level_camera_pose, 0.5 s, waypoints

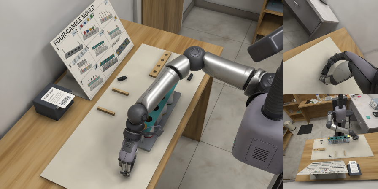R -40 1038 640, 0 100 -1, -40 -1 -92, 44, tips 13 11 105, 20 68 106, 6 67 106, -8 34 55. Base. Camera 1063, 0 72 69, 100 0 0
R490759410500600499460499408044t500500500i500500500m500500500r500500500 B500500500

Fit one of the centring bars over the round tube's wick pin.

R490759410500600499461499408021t501515498i500493499m499492498r500500497
